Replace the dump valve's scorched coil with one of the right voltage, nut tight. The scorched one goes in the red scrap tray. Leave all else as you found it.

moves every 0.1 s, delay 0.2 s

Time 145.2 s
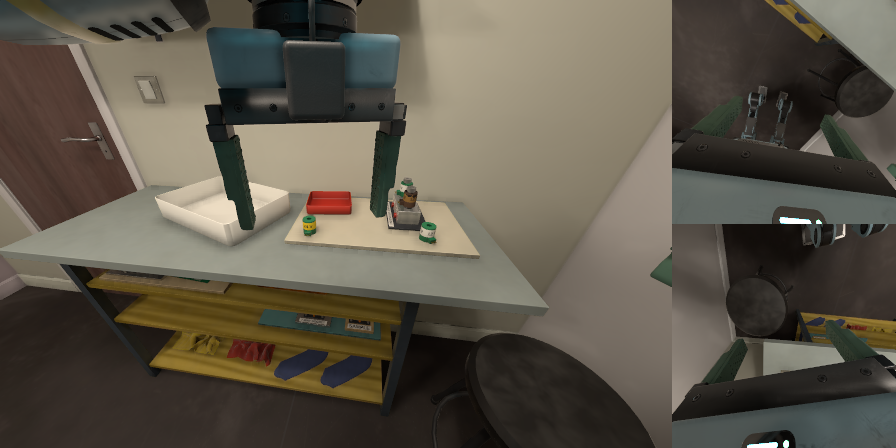C530 R587539287500600499402500482110e637505233 L498528297500600500598500518110e433503267

hold
B502501497
B509505488
B519510476
B528514465
B536518455
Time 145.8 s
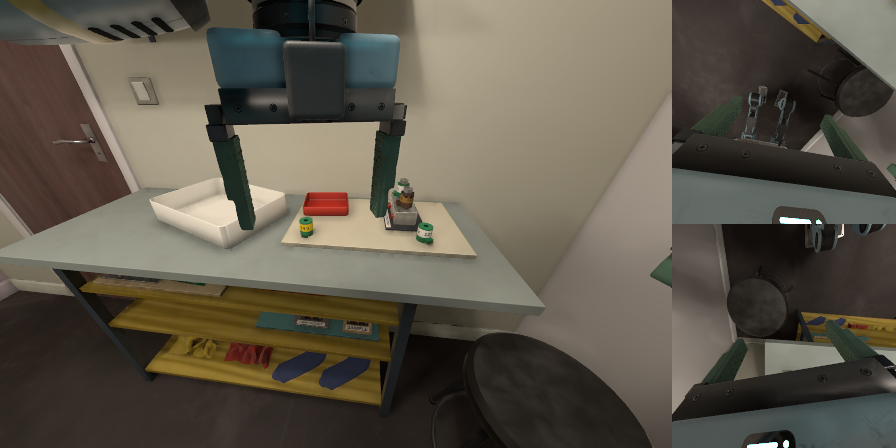C530 R587539287500600500402500482110e637505234 L498528297500600501598500518110e432503266

B544521445
B550524437
B555526431
B559527426
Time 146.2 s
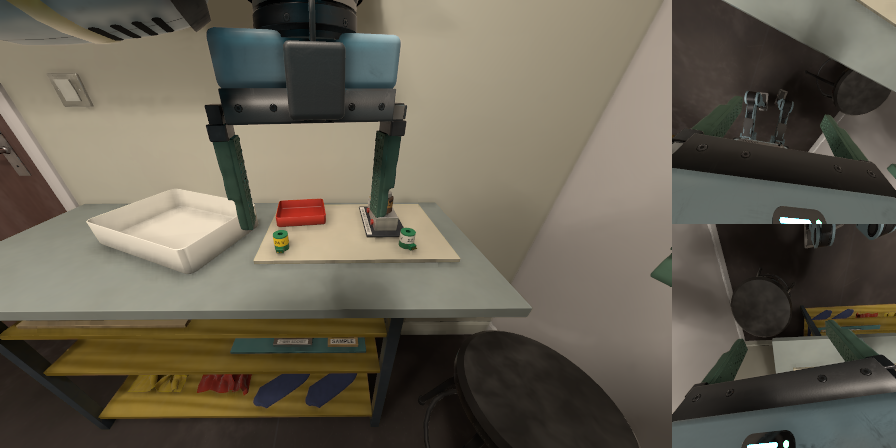C530 R587539287500600500402500482110e638505234 L498528297500600501598500518110e433503264

B560527424
B561527423
B560527424
B558527427
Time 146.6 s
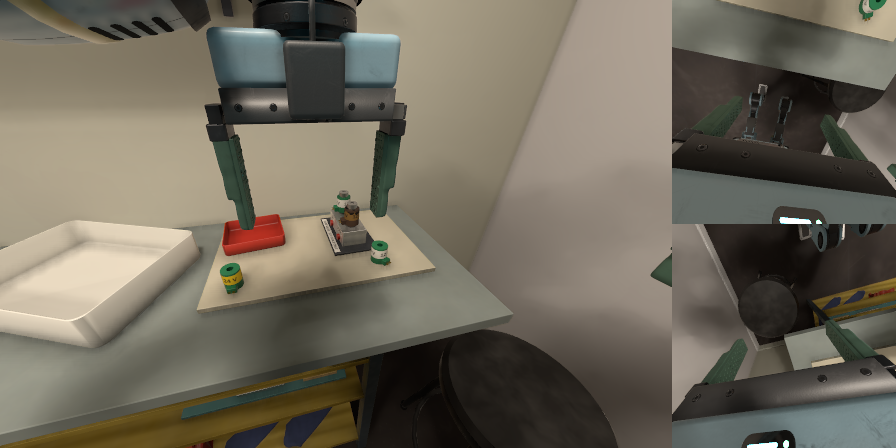C530 R587539287500600500402500482110e638505234 L498528297500600500598500518110e433503262

B554526432
B549523438
B542520446
B535517456
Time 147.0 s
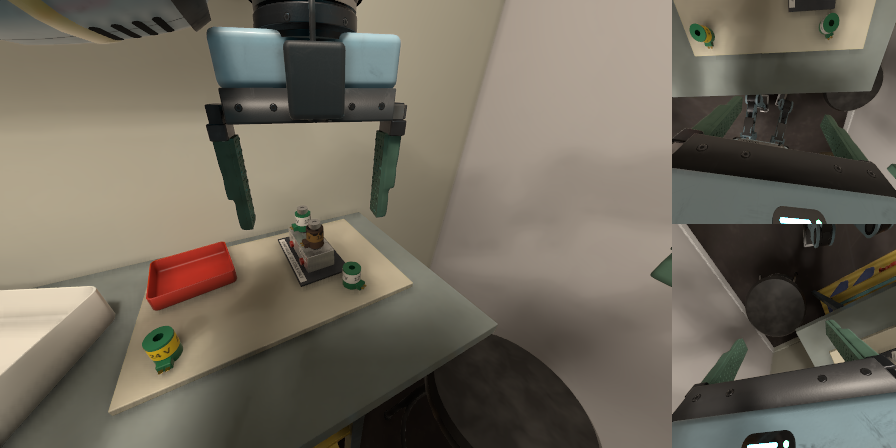C530 R587539287500600500402500482110e638505234 L498528297500600500598500518110e433502263

B527513466
B517509477
B508504489
hold
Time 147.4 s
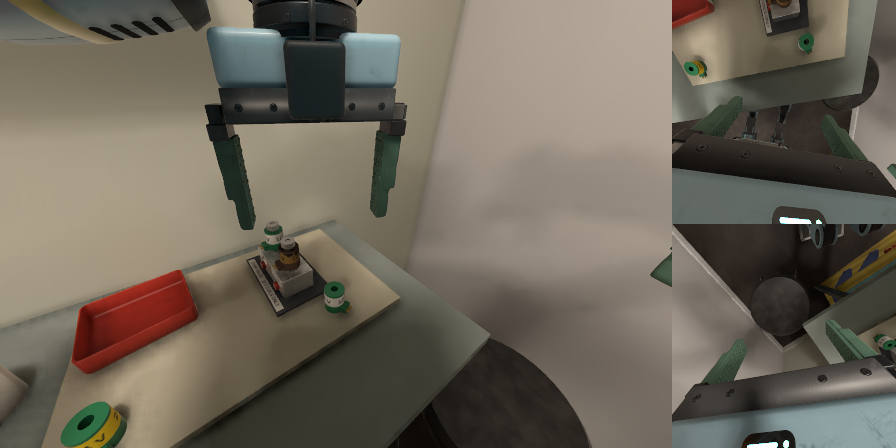C530 R587539287500600499402500482110e638505233 L498528296500600500598500518110e433502265

hold
hold
hold
hold
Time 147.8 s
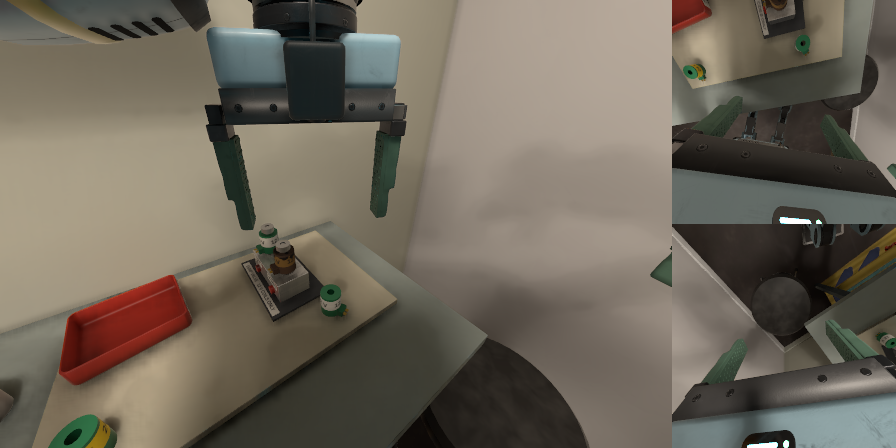C530 R587539287500600500402500482110e637505233 L498528296500600500598500518110e433503268

hold
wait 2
R501500501
R503500502501501501500
R505500502502502503500
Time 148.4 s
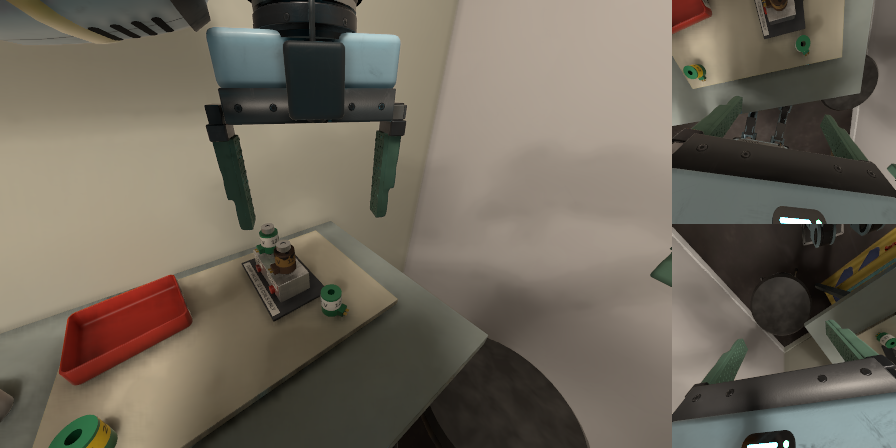C530 R587539287500600500402500482110e637505233 L498528297500600500598500518110e433503267

R507499503502502504500
R509499505503502504500e506510496
R510500506503503504500e507511495
R511501506504504505500e509516496
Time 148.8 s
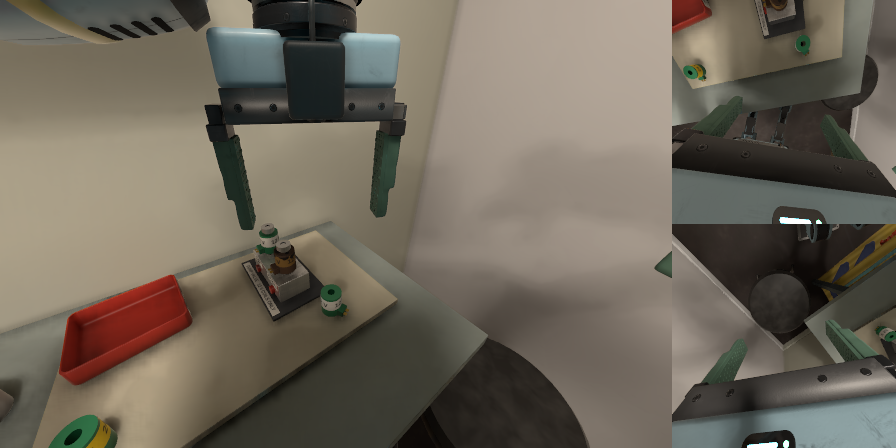C530 R589539289495600502401496484110e639509233 L498528297500600500598500518110e433503267

R513502508504504506500e510519497
R513502509504503507500e510522499
R513503510504503508500e510524500
R513504512504504508500e510526502
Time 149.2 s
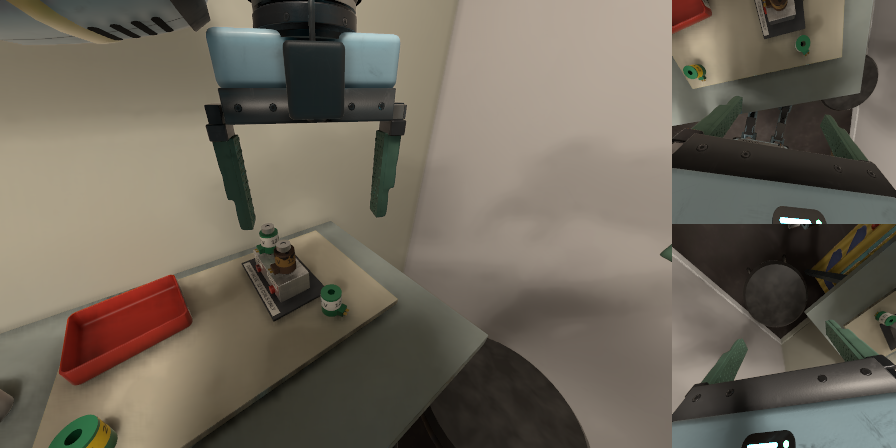C530 R594539292487599509401488489110e643515231 L498528297500600500598500518110e433503267

R512505514505504508500e509527504
R510506515505503508500
R508506517504502509500
R505507519504501509500
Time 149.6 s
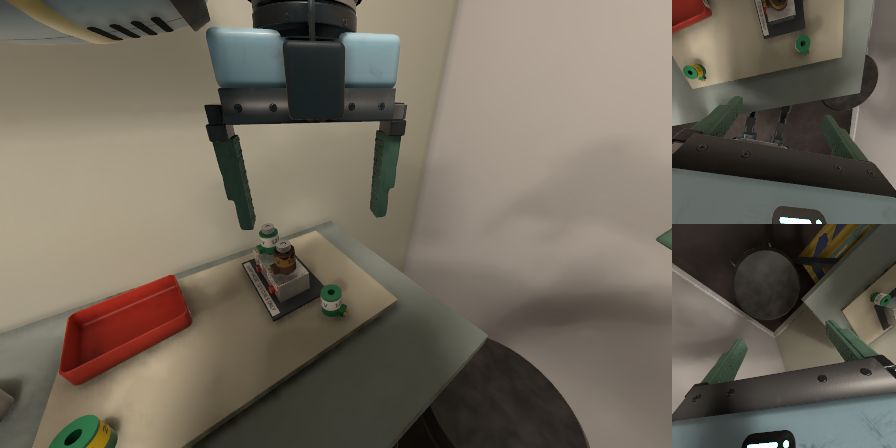C530 R599541297476596516403477493110e647527232 L498528297500600500598500518110e433503267

R502508521504500508500e502530518
R498507523504500508500e500527521
R494506525504499507500e497527524
R489505527504498507500e494524529 Le501499500
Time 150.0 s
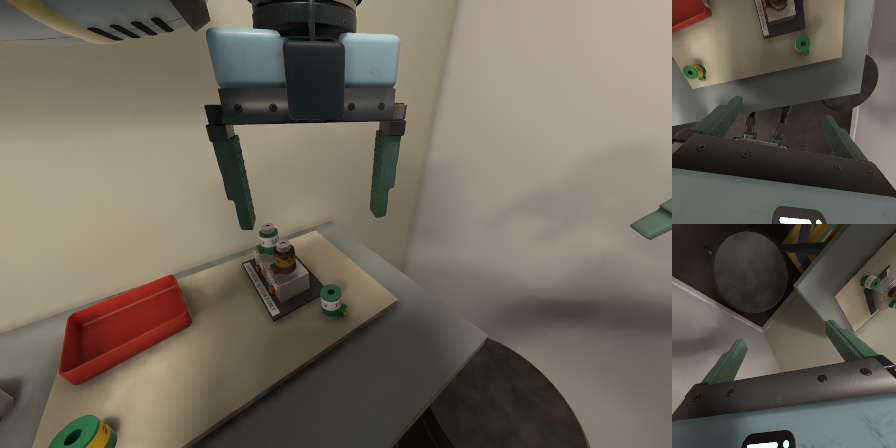C530 R601544307462590523408463492110e649543240 L498528297500600500598500518110e433503267

R484504528503499506500e491520532
R478502528502499505500e487516536
R473501528499500505500e485509536
R468500526495503505500e483504535
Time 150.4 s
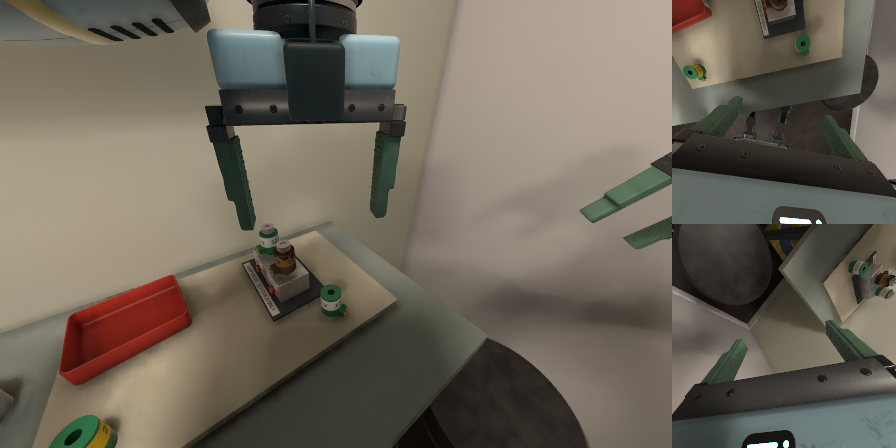C530 R595546318454585526411456488110e646550250 L498529297500600500598500518110e433503267

R464500523491507504500e480498536
R460502520487511503500e477496536
R460503515484515501500e478491531
R463504510482518499500e478486528
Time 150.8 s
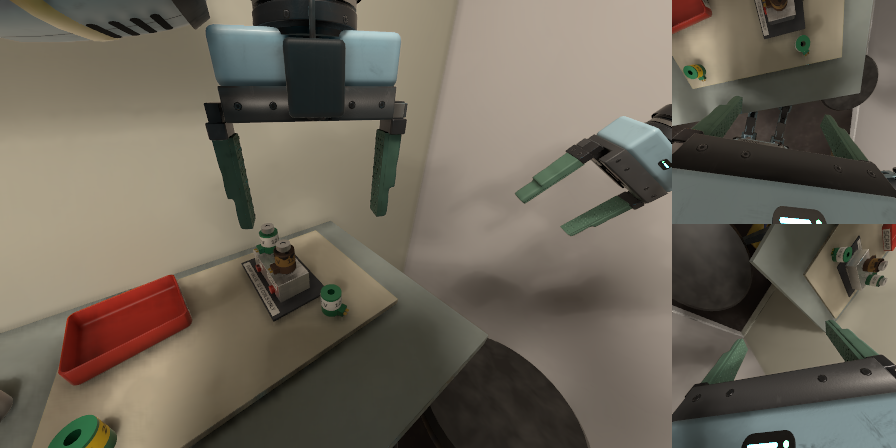C530 R581546329450584521414449499110e639552267 L498528296500600500598500518110e433502267

R468504507482519498500e479487524
R471504505483520497500e481486519
R474504504484520496500e482484517
R476504502486521495500e484483514
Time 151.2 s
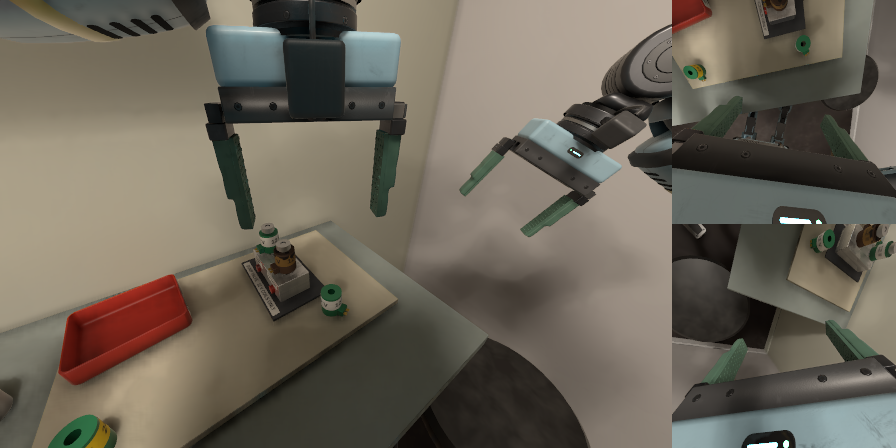C530 R565548333456589510418456535110e629548280 L498528296500600500598500518110e433503267

R479504501487521493500e483484514
R481500501489521493500e482481511
R483502501490521492500e484483509
R486502501491521492500e484482508
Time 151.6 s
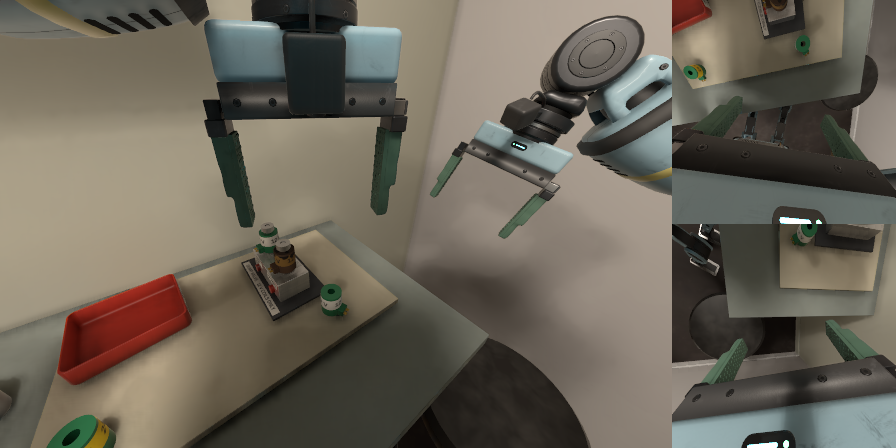C530 R555549334467594503431474567110e621540286 L498528296500600501598500518110e433502267

R488500501493520492500e485481506
R489499501495519492500e486484505
R491499501496518492500e487485504
R493499501497518492500e488486503
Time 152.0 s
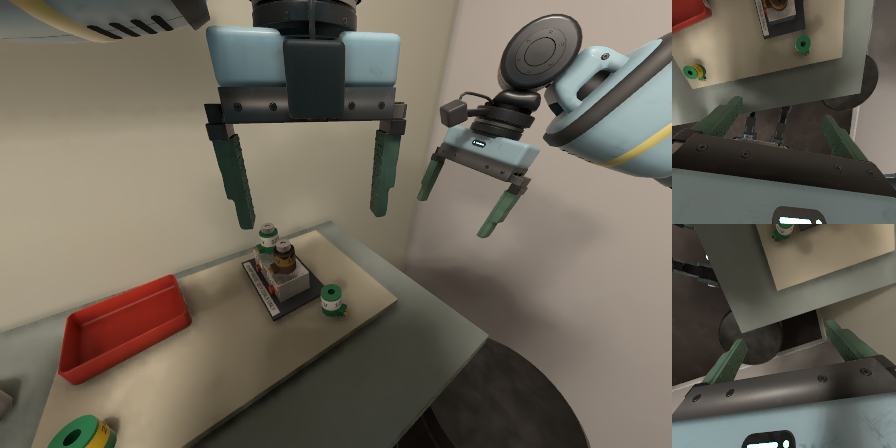C530 R549549334479598499453491588110e614532290 L498528296500600500598500518110e433502267

R495499501498517493500e489486502
R496499501499515493500e490487501
R497498501499513494500e491487500
R497498501500511495500
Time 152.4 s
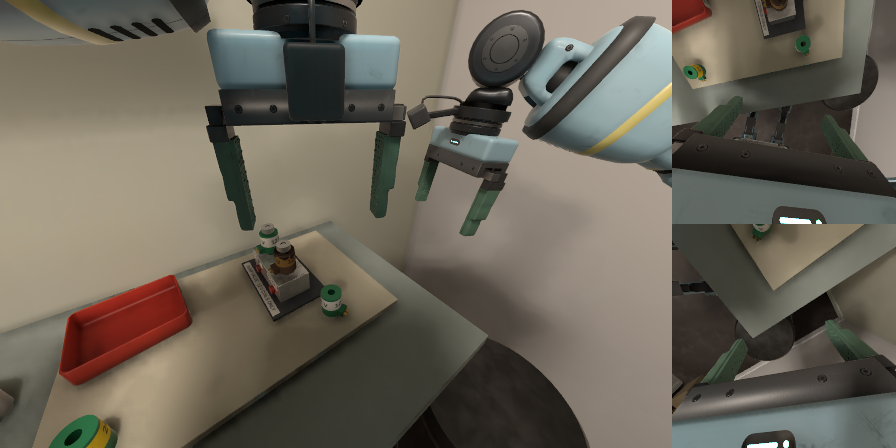C530 R547550335490600499477499597110e608526291 L498528297500600500598500518110e433502267

R498498501500510496500
R499498501500508497500e495491499
R499499500500506497500
R500499500501504498500
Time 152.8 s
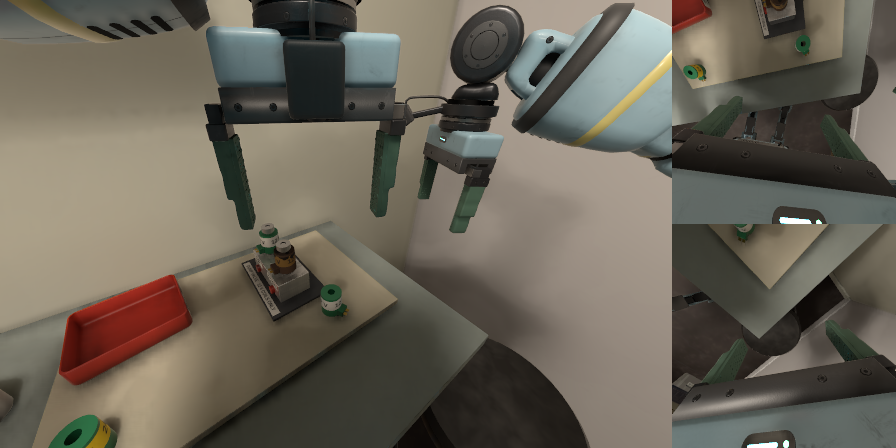C530 R545549335498600499494500600110e605522292 L498528296500600500598500518110e433502267

R500500500500502499500
R500500500500501500500
hold
hold
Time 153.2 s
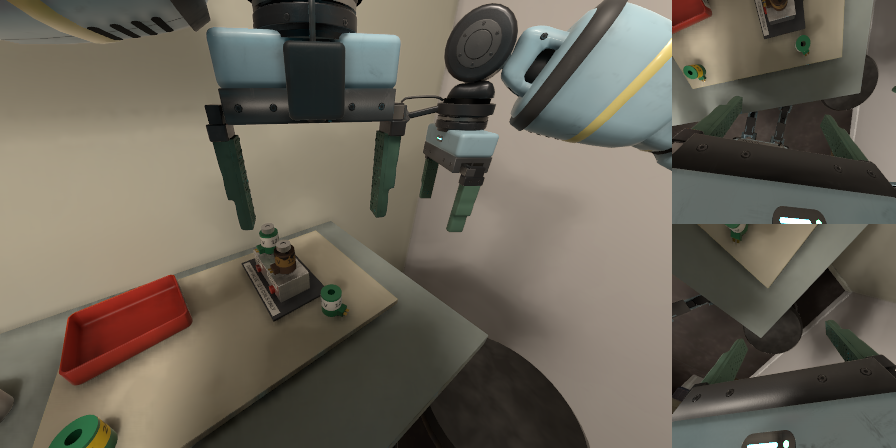C530 R545548335500600500499500600110e603519291 L498528297500600500598500518110e433502267

R493500500500500500460 L492502502500500500460
R484500499500500500460 L482505504500500500460
R471500499500500500460 L467509507500500500460
R461499499500500500460 L457513508500500500473
R453499499500500500472e464491509 L450515510
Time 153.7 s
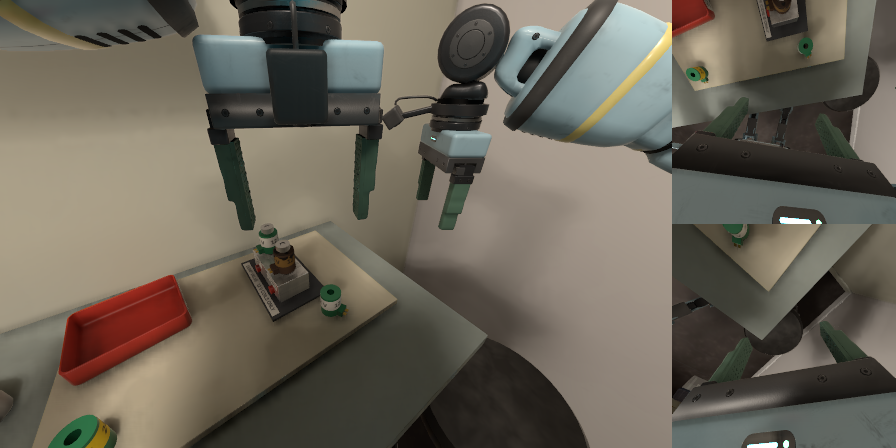C530 R542548335500600500499500600089e601519292 L495529297500600501598500518087e429504267

R450499498 L448515511
R450498498 L447515511e461514490
R450499498 L447515511e463514488
R449499498 L447514510e466515487
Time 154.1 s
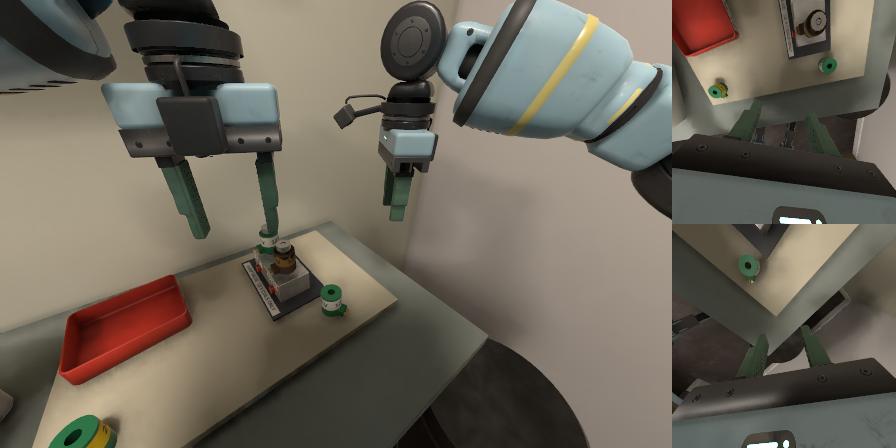C530 R523548335500600500499500600046e586516296 L474535302500600501598499518060e412510266

R449500498 L447515510e468516486
R450500498 L448515511e471516486
R451500498 L449515511e475515487
R455505498 L450514510e477514486
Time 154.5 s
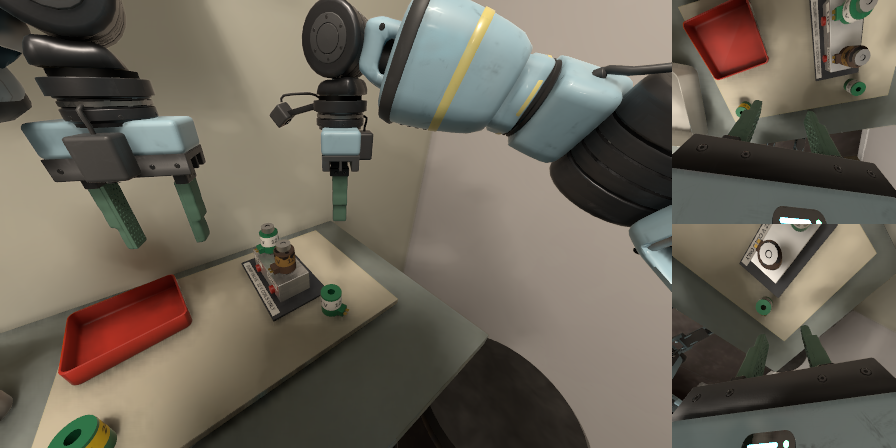C530 R501547334500600500499500600046e566514298 L451542306500600501598500518060e397517260

R462510499 L453513509e481513488
R477513500 L465510507e487509491
R491514500500500500500 L477507505e493504495
R499509500 L490503503
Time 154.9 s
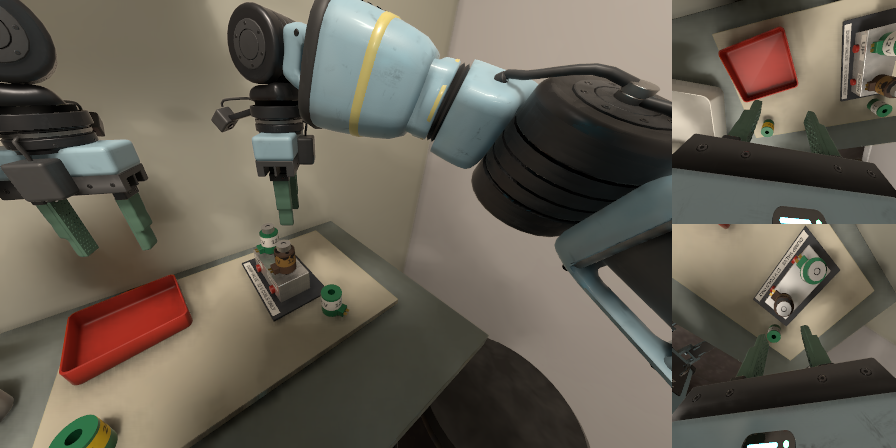C530 R482549333500600500499500600046e546515295 L430548311501600501598499518060e386523254

hold
L500500500499500500500
R500500500
hold
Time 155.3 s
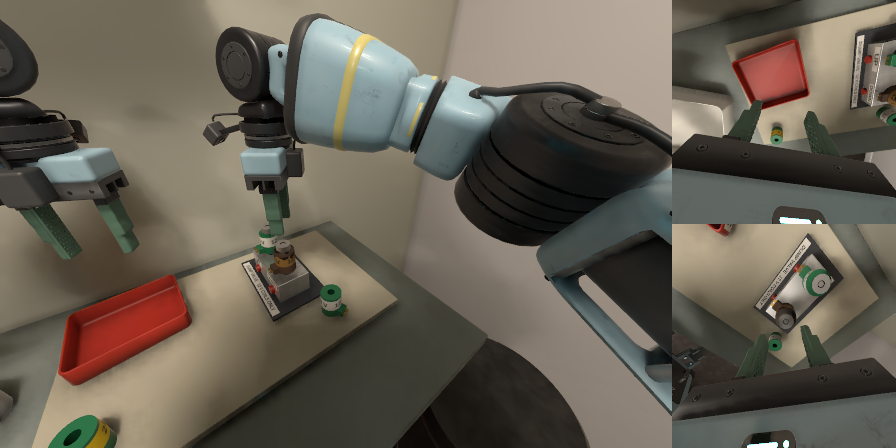C530 R479553333500600500499500600046e544517296 L423550313500600501598500518060e384525252

hold
hold
R499507501500502500500
R499514502500505500500
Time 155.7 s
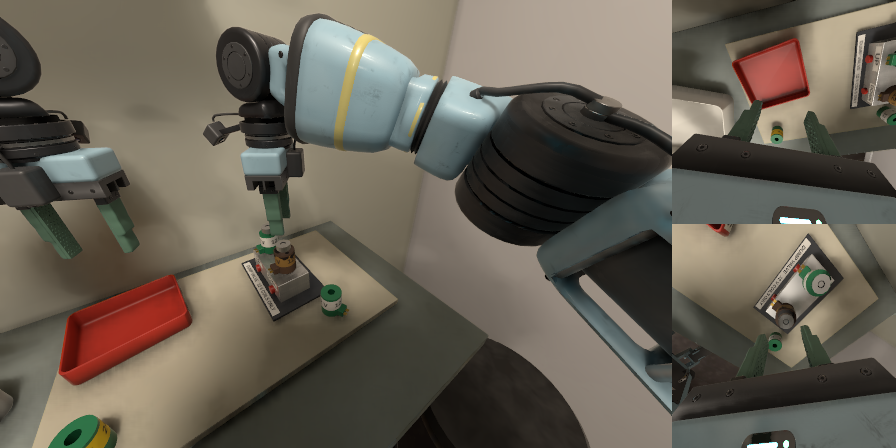C530 R479553333500600500499500600046e544517296 L423550313500600500598500518060e384524253

R499520503500507500500
R499523503500509500500
R499522502500508500500
R499517501500506500500
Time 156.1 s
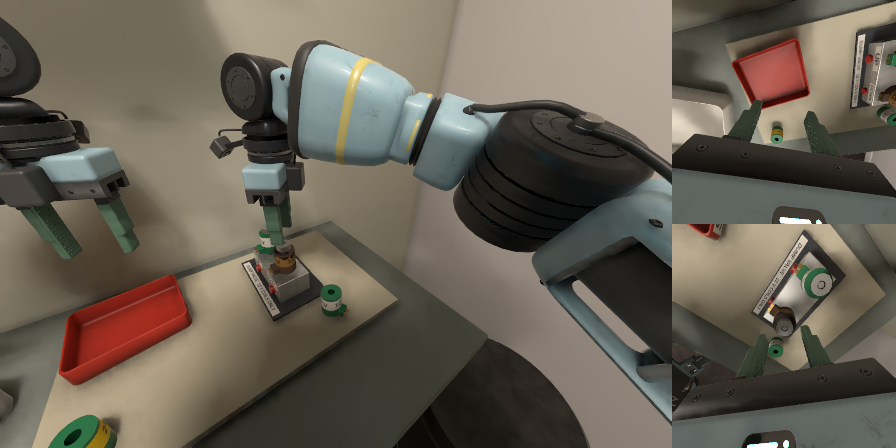C530 R479560334500600500507500600046e545520297 L423550313500600500598500518060e385524253

R499509500500503500500
hold
hold
R500500500500500500492
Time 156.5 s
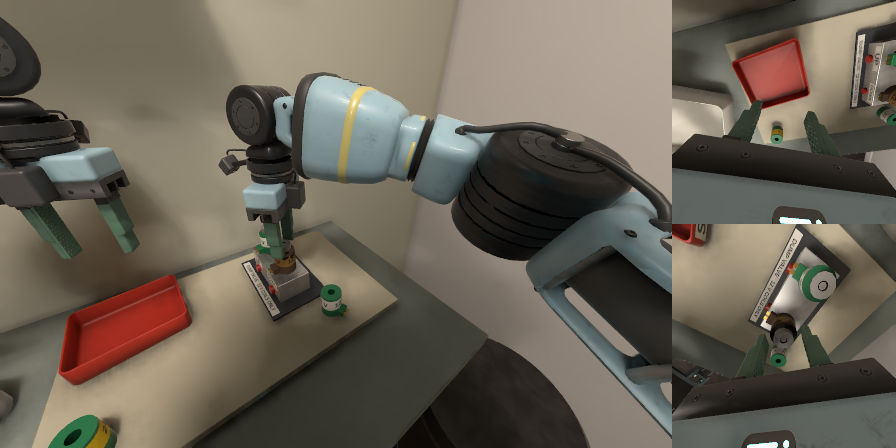C530 R478566334500600500515500599046e546523299 L423550313500600500598500518060e385524253

hold
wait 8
R500500500500500500494
R500500499500500500478
hold
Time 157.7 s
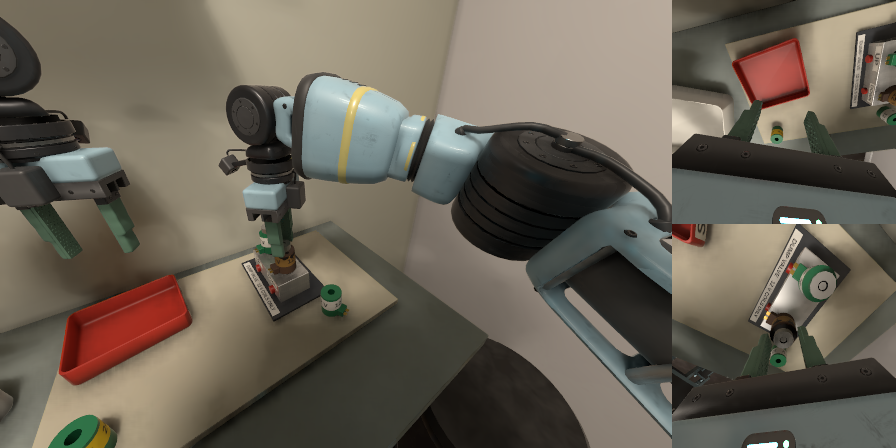C530 R478566334500600500515500599038e546523299 L423550313500600500598500518060e385524253

hold
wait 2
R500502500500499500500
R500504500500497500500
R500505500500491500500
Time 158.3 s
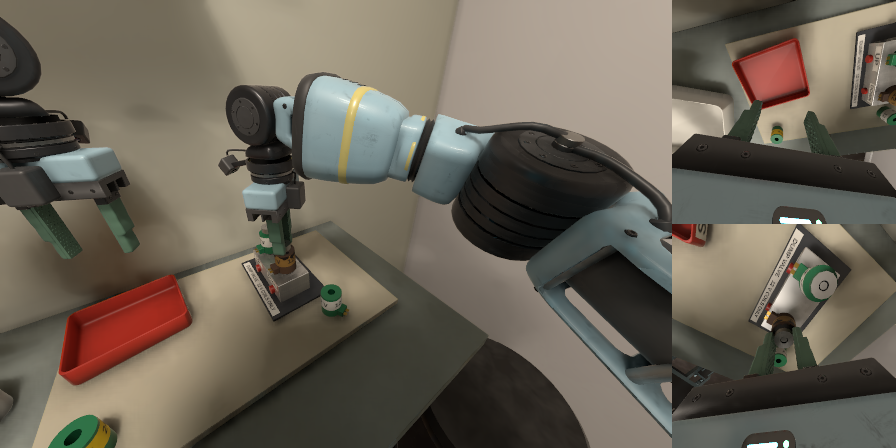C530 R478566334500600500514500599025e546523299 L423550313500600500598500518060e385524253

R500505500500485500500
R500505500500483500500
R500505500500484500500e503500500
R500505500500490500500
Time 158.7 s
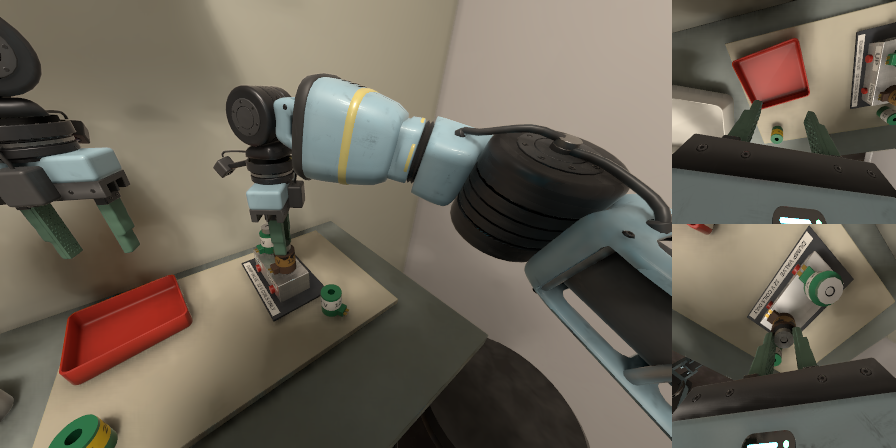C530 R478566334500600500499500600025e546524299 L423550313500600500598500518060e385524253

R500505500500496500500
hold
hold
R500505500500496500500
